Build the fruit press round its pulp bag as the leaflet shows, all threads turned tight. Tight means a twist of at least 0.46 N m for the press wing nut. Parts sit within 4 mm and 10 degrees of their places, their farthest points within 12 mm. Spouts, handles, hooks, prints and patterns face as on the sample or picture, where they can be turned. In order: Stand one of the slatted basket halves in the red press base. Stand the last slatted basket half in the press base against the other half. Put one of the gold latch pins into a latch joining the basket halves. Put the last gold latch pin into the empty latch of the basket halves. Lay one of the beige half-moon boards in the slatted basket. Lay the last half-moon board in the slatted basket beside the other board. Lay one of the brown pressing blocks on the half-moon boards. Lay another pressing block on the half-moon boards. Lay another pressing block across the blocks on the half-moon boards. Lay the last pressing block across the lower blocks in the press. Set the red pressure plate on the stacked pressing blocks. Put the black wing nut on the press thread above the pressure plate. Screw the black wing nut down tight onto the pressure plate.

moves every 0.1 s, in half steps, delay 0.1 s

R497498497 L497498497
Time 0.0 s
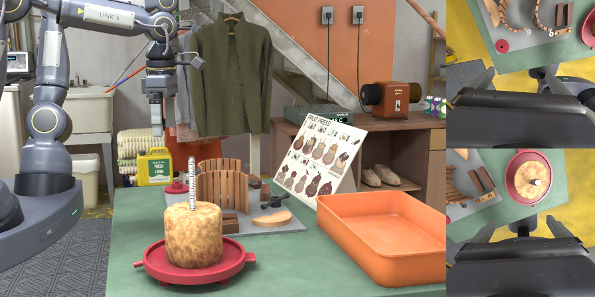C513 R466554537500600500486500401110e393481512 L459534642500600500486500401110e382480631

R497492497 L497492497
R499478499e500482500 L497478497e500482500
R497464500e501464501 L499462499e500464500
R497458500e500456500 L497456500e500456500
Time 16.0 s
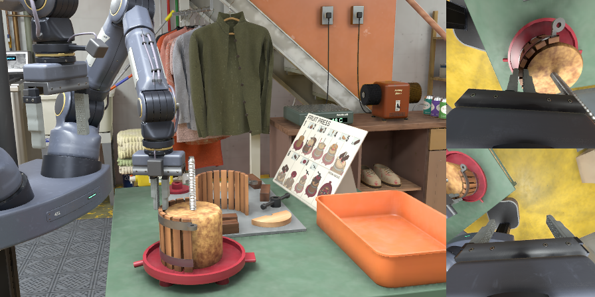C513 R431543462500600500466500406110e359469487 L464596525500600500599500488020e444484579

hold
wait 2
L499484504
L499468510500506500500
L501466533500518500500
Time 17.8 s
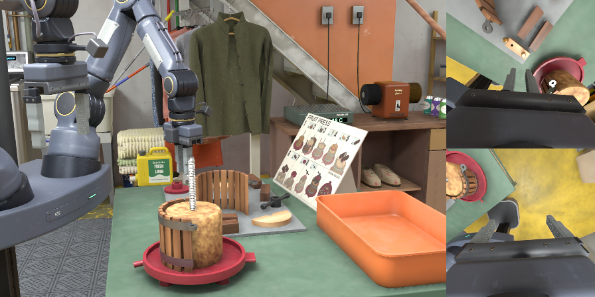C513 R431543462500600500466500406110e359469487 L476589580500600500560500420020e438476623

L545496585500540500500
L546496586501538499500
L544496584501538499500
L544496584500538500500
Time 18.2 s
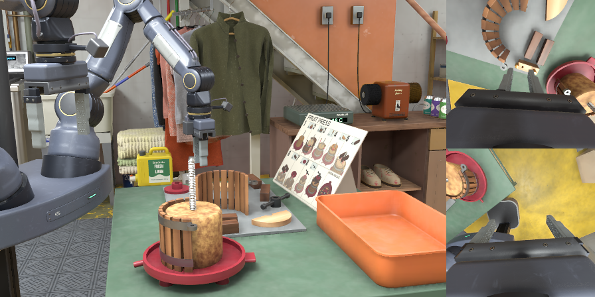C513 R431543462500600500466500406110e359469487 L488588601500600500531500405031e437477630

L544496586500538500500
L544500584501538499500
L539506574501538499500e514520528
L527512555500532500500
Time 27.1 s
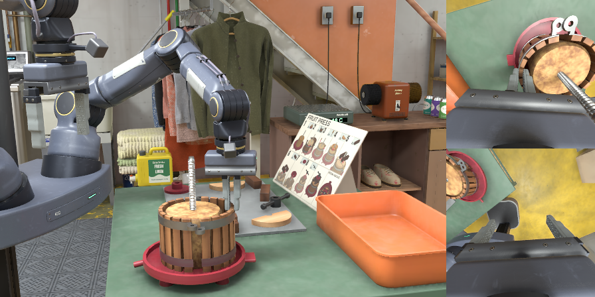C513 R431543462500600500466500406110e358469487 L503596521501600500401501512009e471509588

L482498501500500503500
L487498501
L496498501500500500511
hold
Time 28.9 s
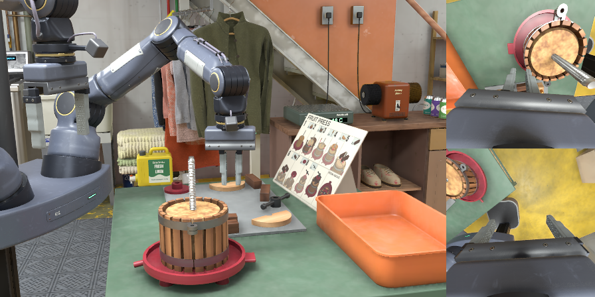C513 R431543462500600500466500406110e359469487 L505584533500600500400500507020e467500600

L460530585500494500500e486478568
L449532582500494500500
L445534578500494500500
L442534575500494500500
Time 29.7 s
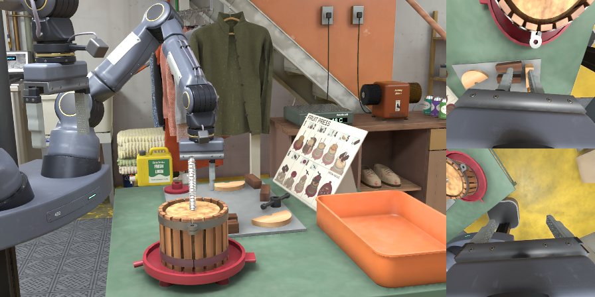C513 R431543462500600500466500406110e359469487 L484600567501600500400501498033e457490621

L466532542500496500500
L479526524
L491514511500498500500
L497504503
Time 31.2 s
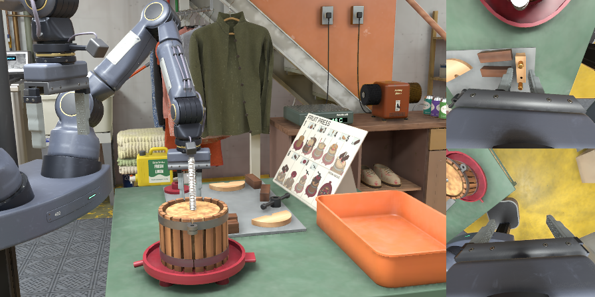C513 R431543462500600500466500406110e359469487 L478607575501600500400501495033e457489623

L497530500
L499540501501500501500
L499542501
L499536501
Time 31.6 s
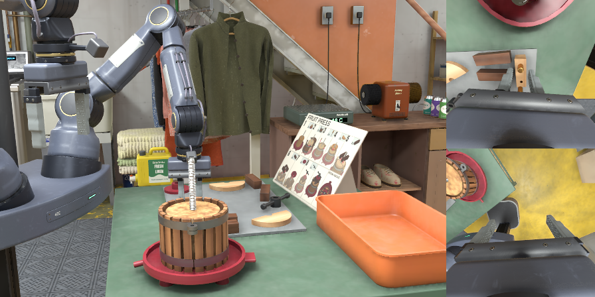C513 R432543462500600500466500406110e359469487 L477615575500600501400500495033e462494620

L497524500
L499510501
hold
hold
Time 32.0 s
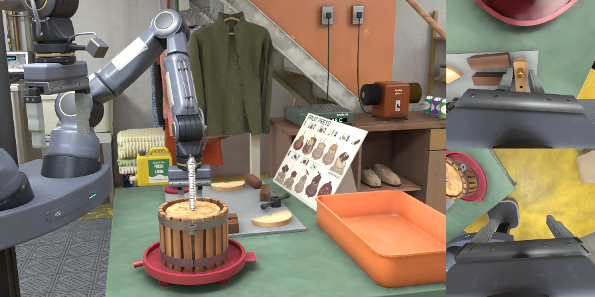C513 R431543462500600500466500406110e359469487 L477618575500600501400500495033e464496618

L499498501500502500467
hold
hold
hold
hold
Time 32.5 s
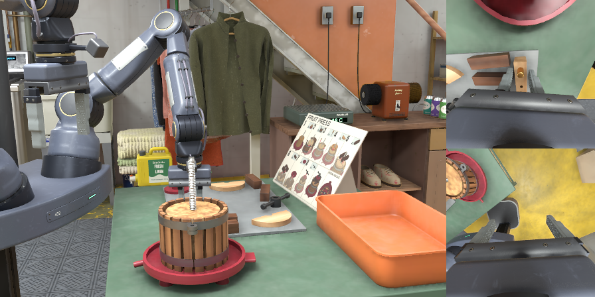C513 R431543462500600500466500406110e359469487 L477618575500600501400500496023e464496618

hold
hold
hold
L499478499e491494517
L499454499e479480524
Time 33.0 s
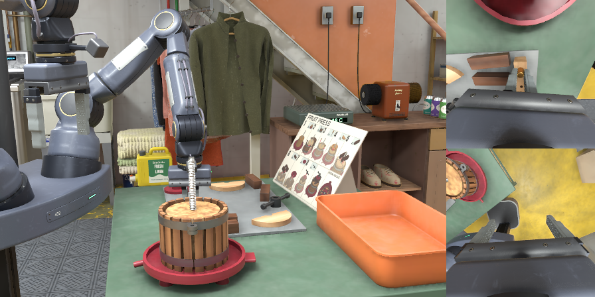C513 R432543462500600500466500406110e359469487 L478616575500600501400500496014e463495620

L499438501
L496430496
L490424476
L485420453
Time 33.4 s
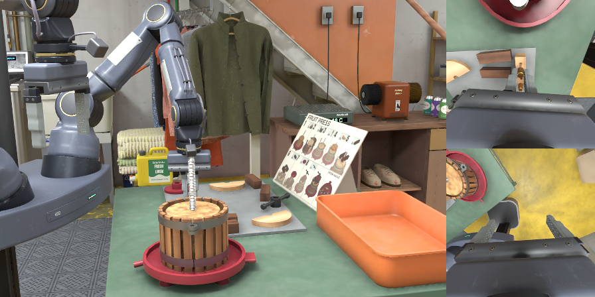C513 R431543462500600500466500406110e359469487 L477601572500600500400500496014e455488623

L480428432
L478440421
L475448415
L472452409
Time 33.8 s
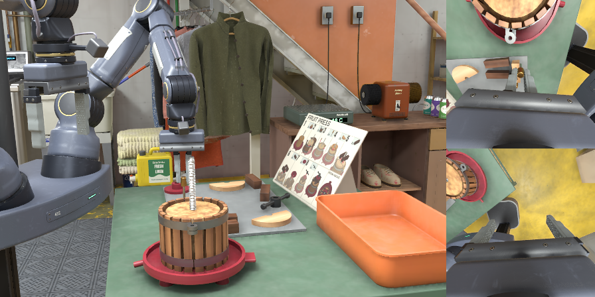C513 R431543462500600500466500406110e359469487 L473589558500600501400500496014e452484616

L472456409
L476458408
L483462407
L493464402e517520435
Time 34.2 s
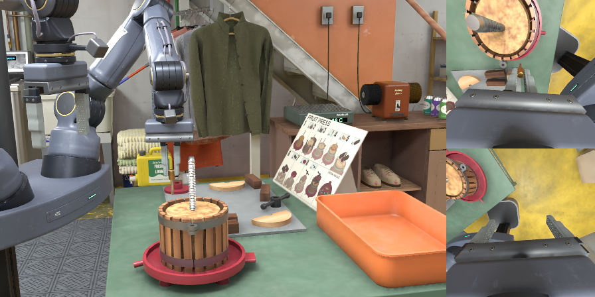C513 R431543462500600500466500406110e359469487 L467578535500600501400500496014e454485603

L510470405e521528434
L524478405
L541488408
L551500415
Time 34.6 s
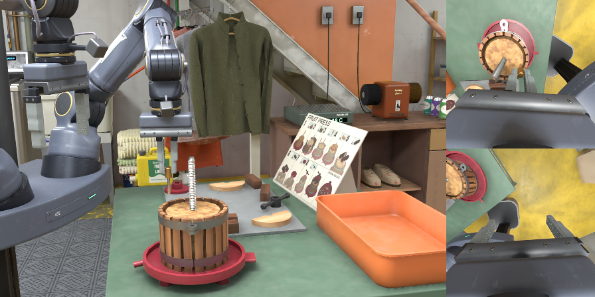C513 R431543462500600500466500406110e359469487 L471574517499600501400499496014e458492587

L554516424
L548532438
L531538463
L514534483
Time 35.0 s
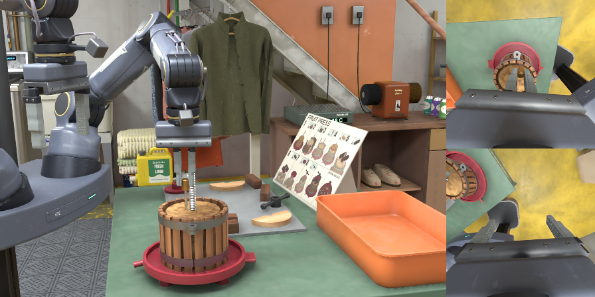C513 R431543462500600500466500406110e358469487 L482578501499600501400499496014e461503573

L506518497
hold
hold
hold
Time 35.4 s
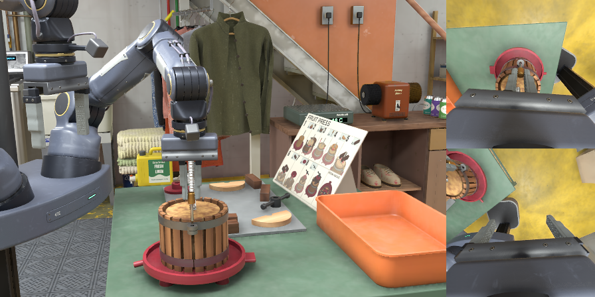C513 R431543462500600500466500406110e358469487 L483582500500600501400500496014e462504572

hold
hold
L499498504
hold
L499498504
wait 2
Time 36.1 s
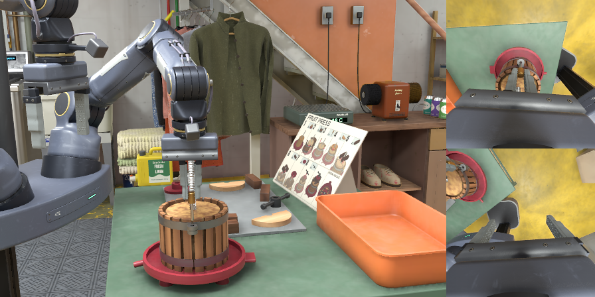C513 R431543462500600500466500406110e358469487 L483582500500600501400500496014e462504573

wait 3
L497508503497498500500
L497516503
L497518503
L499518501499500499500
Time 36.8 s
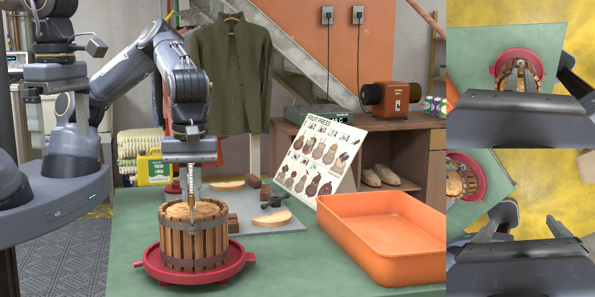C513 R431543462500600500466500406110e358469487 L483584500500600499400500495014e462505573

L499516501
L499514501
L499508504
L499502504
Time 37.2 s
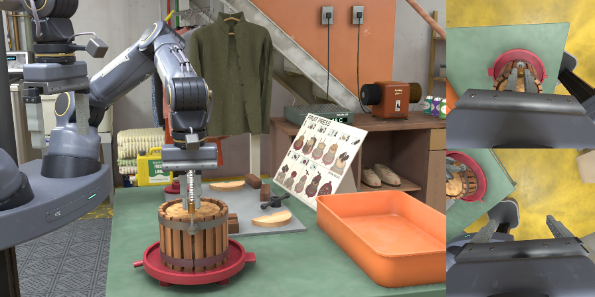C513 R431543462500600500466500406110e358469487 L483588500500600499400500495014e463506573

hold
hold
L499514501
L497528503
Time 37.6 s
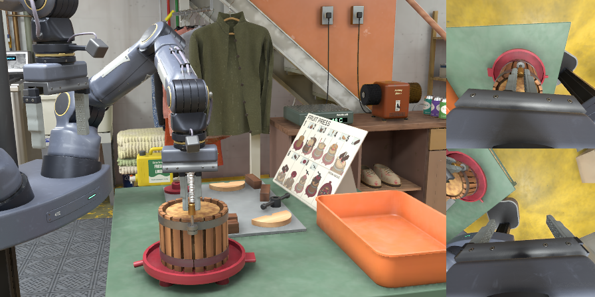C513 R431543462500600500466500406110e358469487 L483589500500600499400500495014e463506572

L499528504
L500520503500500500513
L499512501
hold
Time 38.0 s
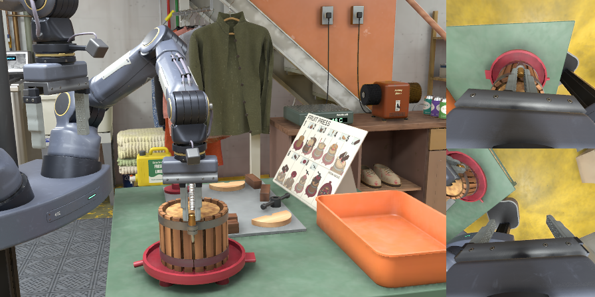C513 R431543462500600500466500406110e358469487 L483595500500600499400500495023e464508572

hold
hold
hold
L500478503
L499458504500498500500e499488510
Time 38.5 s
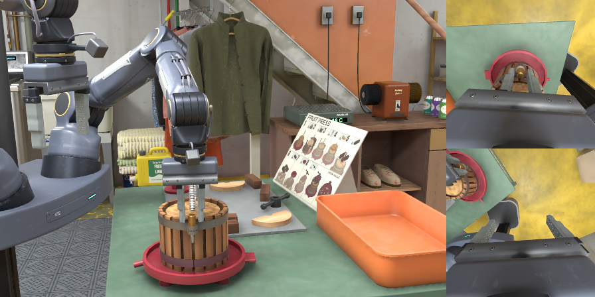C513 R431543462500600500466500406110e358469487 L483593500500600499400500495027e463508572

L493448510500486500500
L489448517500474500500
L477454531500468500500
L467466544500466500500
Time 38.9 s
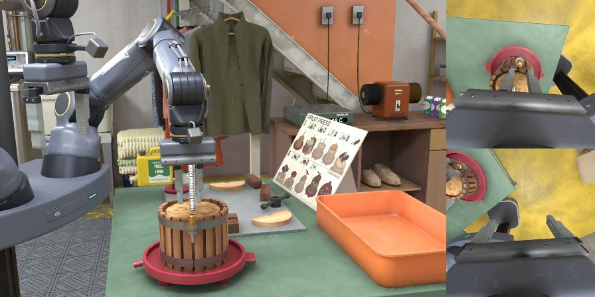C513 R431543462500600500466500406110e358469487 L480583504500600499402500479027e461501577

L459478555500464500500
L456488563500464500500
L456496569500464500500
L460502573500464500500
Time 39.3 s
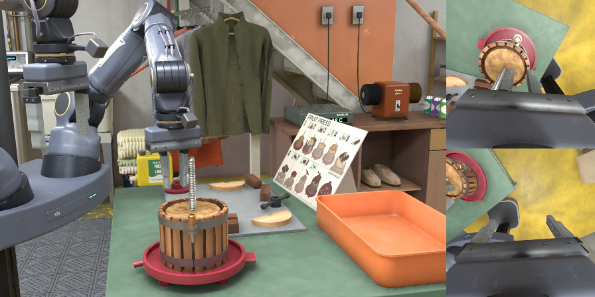C513 R431543462500600500466500406110e359469487 L471580516501600499412500453027e456490587

L469508576500464500500
L477512576500464503500
L487516578500464503500
L494518579500464500507
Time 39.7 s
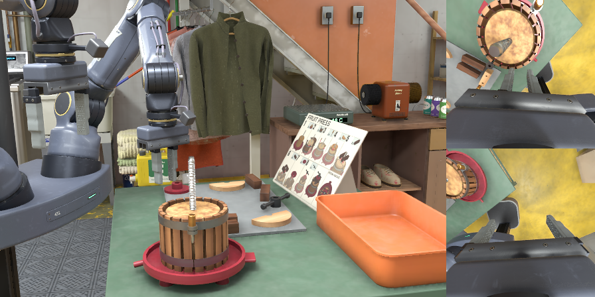C513 R431543462500600500466500406110e359469487 L466583533500600499428500431027e451483598

L500522582500464500500
L507524583501464501500e490492547
L511526579501466501500
L512528581500466500500
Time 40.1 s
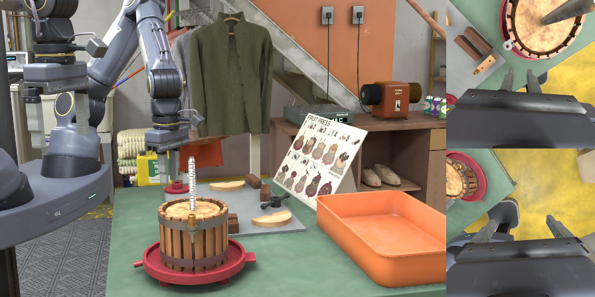C513 R431543462500600500466500406110e359469487 L468588551500600500449500414027e447480608

L511526582500464500500
L512526583501464499500
L514528585501464499500
L512528583500464500500
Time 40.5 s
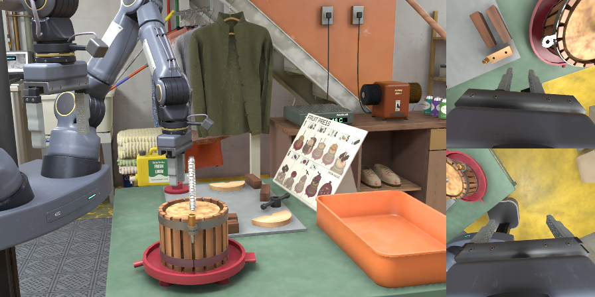C513 R431543462500600500466500406110e359469487 L471595569501600500475500403034e445479615

L511526579500464500500
L512528578500464500500
L512532575500464500500
L510532569500466500500
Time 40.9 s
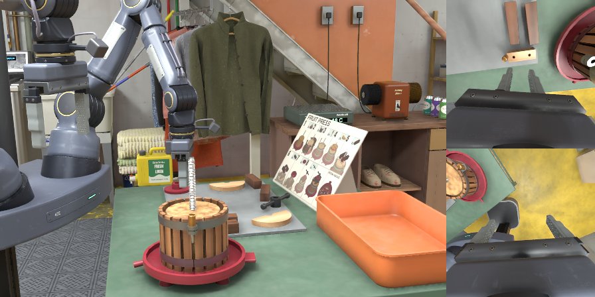C513 R431543462500600500466500406110e359469487 L474602587500600499505499400034e444479621

L505530551503474500500
L504526533501480499500
L503514514500490500500
L500504506500496500500
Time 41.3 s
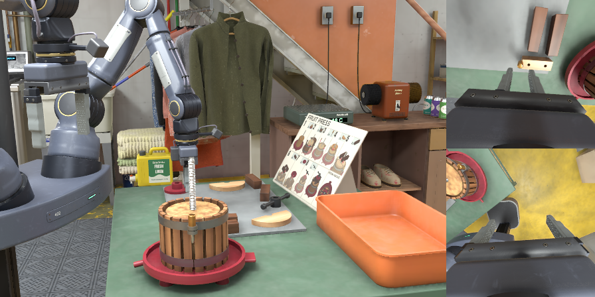C513 R432543462500600500466500406110e359469487 L475607593500600500518500402034e447481622

hold
L497498500
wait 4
L499498499
L499500499
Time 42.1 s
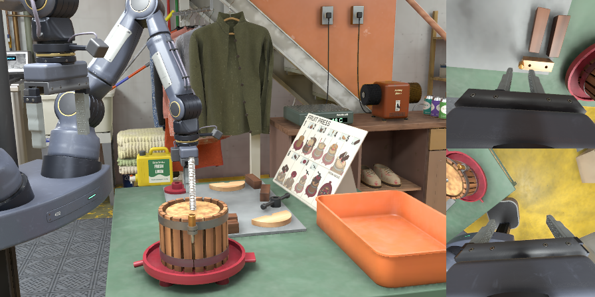C513 R431543462500600500466500406110e359469487 L475607593501600500518500402034e446481621

L499500499
hold
hold
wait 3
L497514500
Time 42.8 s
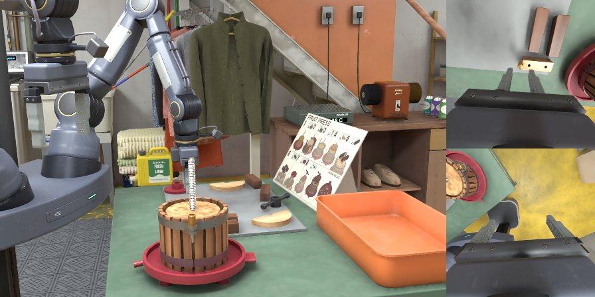C513 R431543462500600500466500406110e359469487 L475607593501600500518500402034e447481621

L497528500
L499538499500502500500
L500542500
L499534501
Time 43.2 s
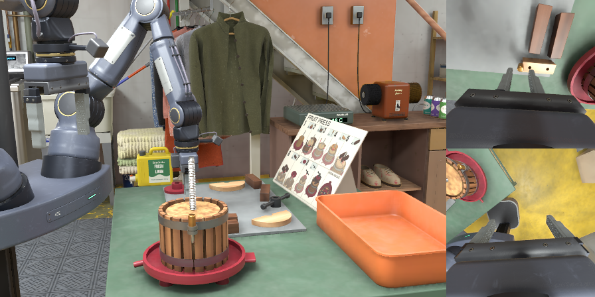C513 R431543462500600500466500406110e359469487 L475614593500600500517500401034e453485617

L497522503
L497510500
hold
hold
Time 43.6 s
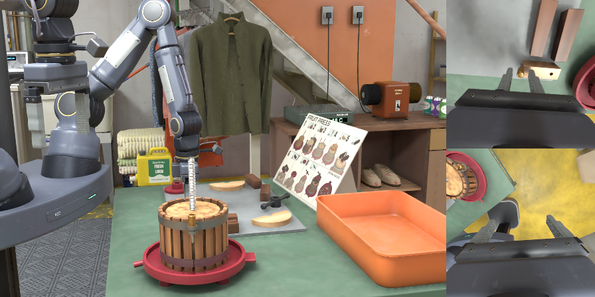C513 R431543462500600500466500406110e359469487 L475618593500600500517500401034e455487615

L499500501500500500466
hold
hold
hold
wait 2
